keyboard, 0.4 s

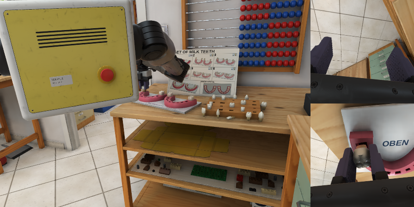R -91 344 1344, 0 100 0, 83 0 -56, 26. L -403 55 1046, 0 100 0, 93 0 36, 94. Base. Camera 1196, -2 32 95, 100 6 0

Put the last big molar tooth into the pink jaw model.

R> f15 s1 x8
